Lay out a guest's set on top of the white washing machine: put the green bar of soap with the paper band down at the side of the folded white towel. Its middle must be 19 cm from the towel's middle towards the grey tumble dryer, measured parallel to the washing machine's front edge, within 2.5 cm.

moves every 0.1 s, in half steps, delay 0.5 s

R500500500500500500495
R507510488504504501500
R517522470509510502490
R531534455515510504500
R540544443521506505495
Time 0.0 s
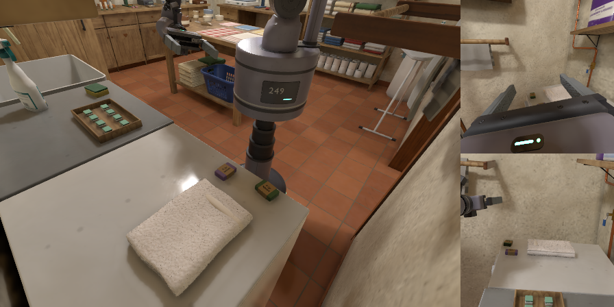C541 R480547419549507413416479451110e479470479

R546550435524500508500
R548554431527496510495
R551554431532494511500
R553552432533492512495
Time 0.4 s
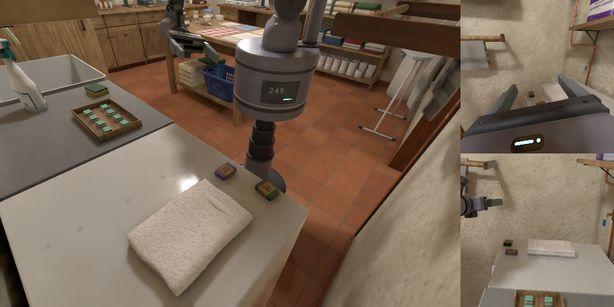C541 R484552411544515411413481454095e481468476

R553554432534490515500
R552554434535488516495
R552552434535490516500
R549552434534490515495
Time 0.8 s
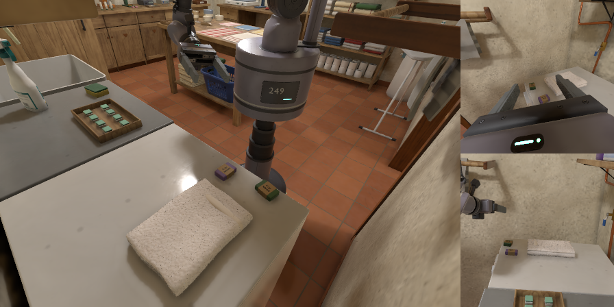C541 R495564396546535418416486447085e486464462

R549552434533492517500
R547554433530494517497
R547554433528496516500
R546554435527498517500
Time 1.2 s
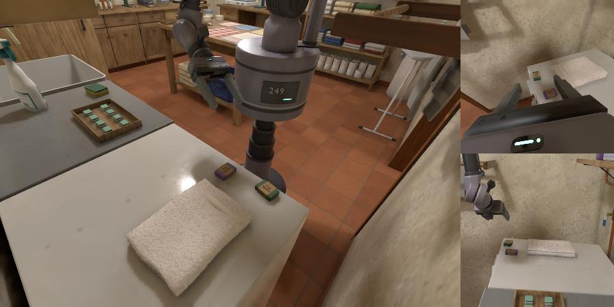C541 R507576381547559435423492437075e497461445

R545558436524500518500
R544560438520502517500
R536558445516506515500
R527552457514510515500
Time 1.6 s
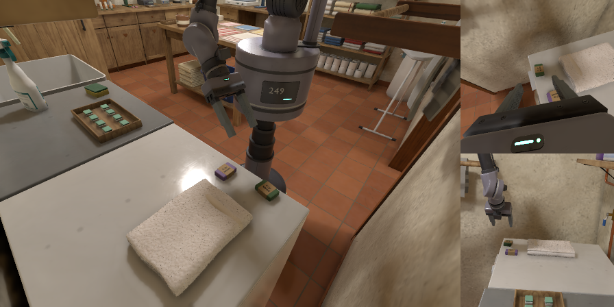C541 R518588367542577452427499432072e508464429

R517538473510508513500
R511524486505504506500
R504514491
hold
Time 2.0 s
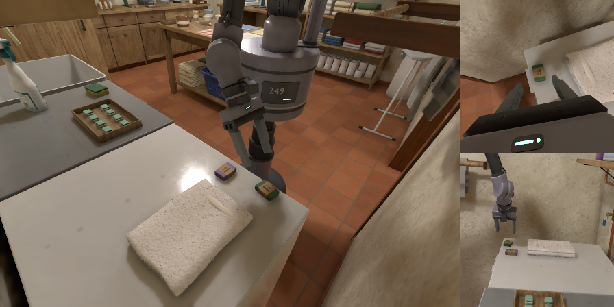C541 R525600356534587464426501433072e519471416

hold
R501502498500500500495
R505518494
R510536487500500500494
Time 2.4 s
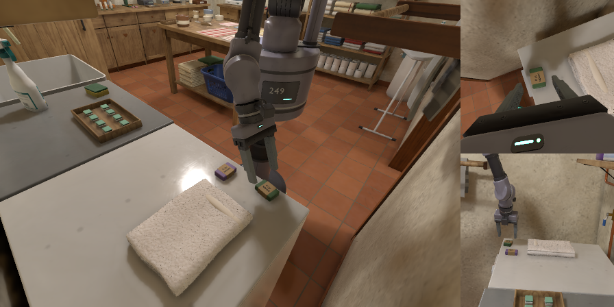C541 R528606352528590467423500436072e524476411

R512542484
R509538484499502502500
R506528489
R503518492
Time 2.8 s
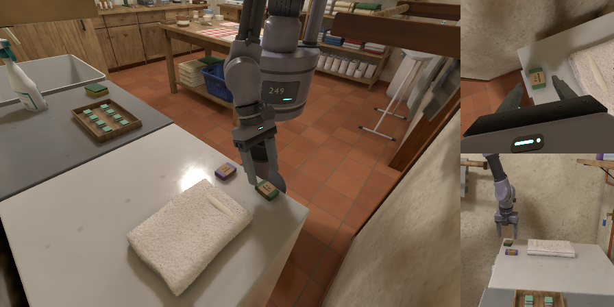C541 R529608351528590467423500436072e524477410

R502508497
R501502498
hold
hold
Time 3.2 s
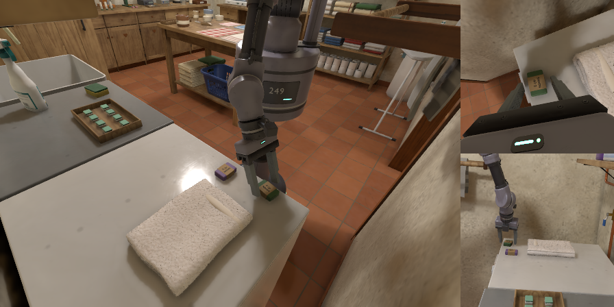C541 R531617348527590467423500437066e525484407

R500500500500500500466
hold
hold
hold
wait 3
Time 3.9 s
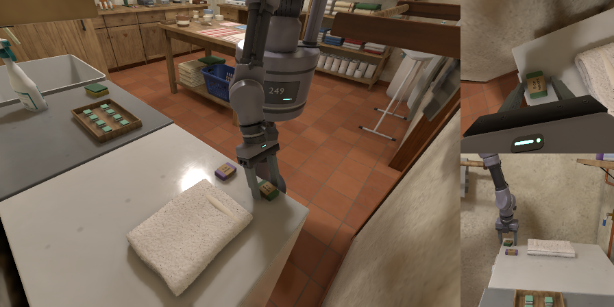C541 R531617348527590467423500437066e525485406

hold
R498478499500506500504
R491454498500514500500
R476438499500524500500
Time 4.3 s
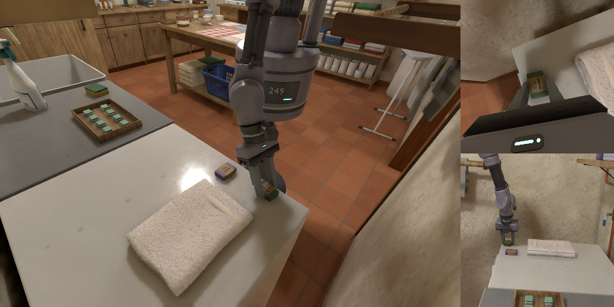C541 R531617348527590467423500437039e525485406

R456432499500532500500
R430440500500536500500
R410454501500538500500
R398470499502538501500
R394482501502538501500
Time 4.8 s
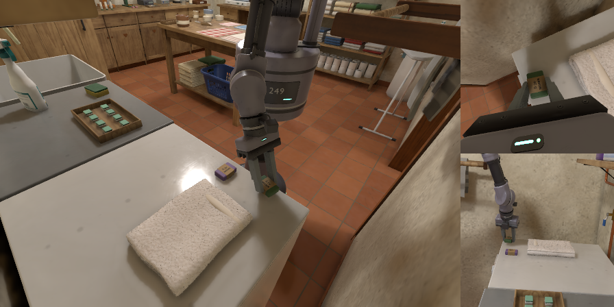C541 R527607347522590463415499448039e526478409

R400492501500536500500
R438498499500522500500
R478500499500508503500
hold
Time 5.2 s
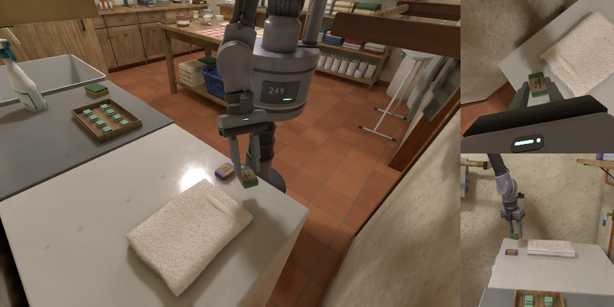C541 R510598347513590459404500470033e521470416

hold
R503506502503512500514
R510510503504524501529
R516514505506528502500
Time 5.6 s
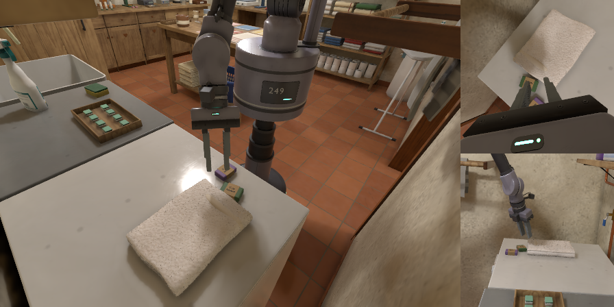C541 R497597347506590457401500487033e516471418

R519518504506530502540
R519520504503532502540
R519520504500532503539
R522520507499532502500
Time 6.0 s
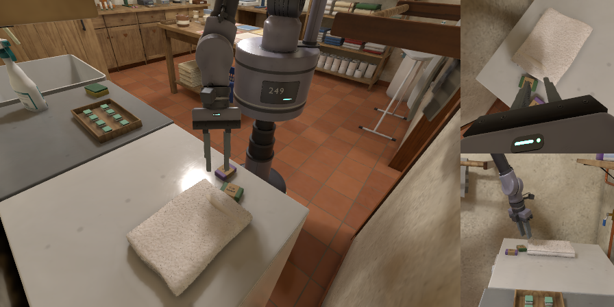C541 R498598348500591459400500499033e518471417

R520520507499534502500
R520520507496532502503
R519516504493528500500
R513510502492520501500
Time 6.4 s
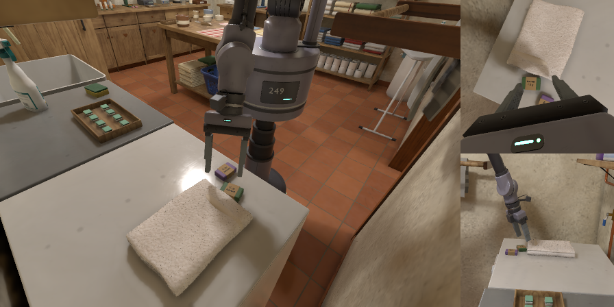C541 R502602349491592462402499520090e524471414

R506506502494512501500
hold
hold
hold
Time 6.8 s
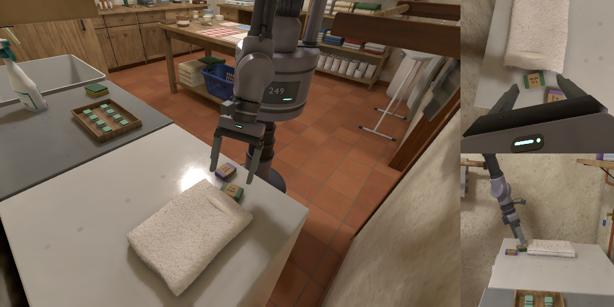C541 R506606350481591463410499543093e530473411

R500518493500498500494
R498536486498496499493
R497540483498494499500
R496532485500494500500
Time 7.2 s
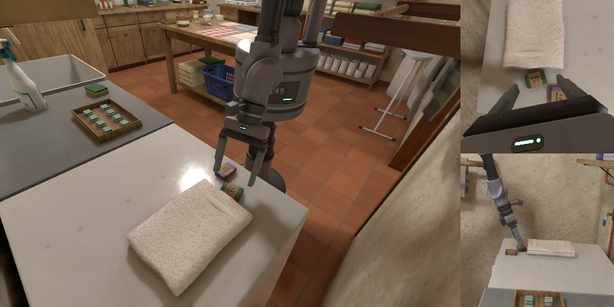C541 R507607350479590462412500548093e531474410

R497524490
R499516492
R499508494
hold
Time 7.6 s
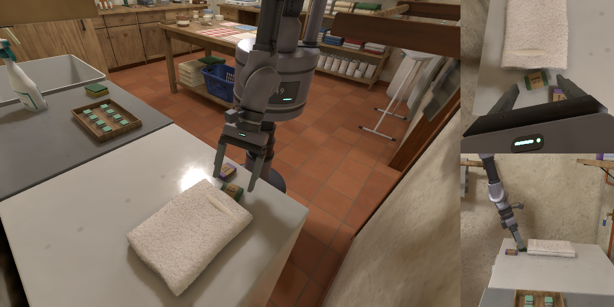C541 R506613348480590461411500545086e530479407

hold
R500500500500500500465
hold
hold
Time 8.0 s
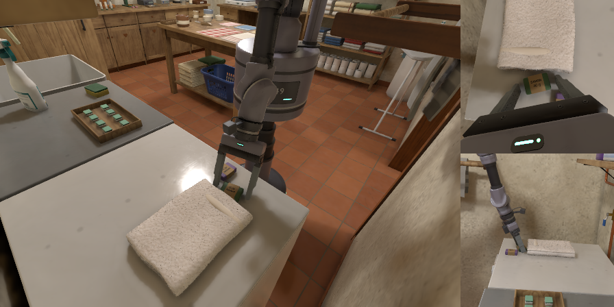C541 R506617346481590461410500544086e529483406

hold
hold
hold
hold
hold
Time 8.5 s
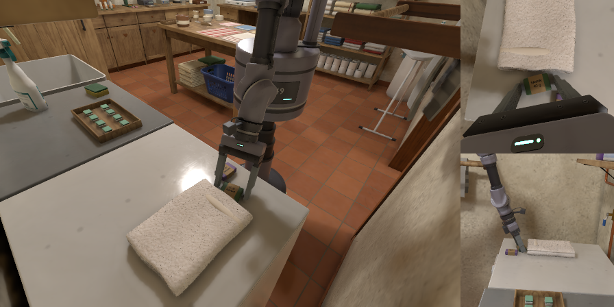C541 R506617346481590461410500544060e529483406

R502478504498498499500
R501452508
R484432508498498499500
R461424506497500498500
R432436504497506498500
R408454504497508500500
